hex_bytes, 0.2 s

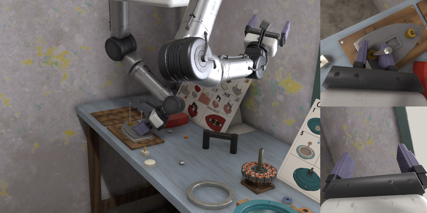R 347 182 1262, 45 -62 64, 86 12 -49, 94. L -70 639 1489, -76 64 10, 12 -1 99, 27. Base. Camera 696, 0 34 94, 100 -1 0

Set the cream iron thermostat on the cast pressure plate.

8008008008008008000008E17F27417FD7E47FD941800800800
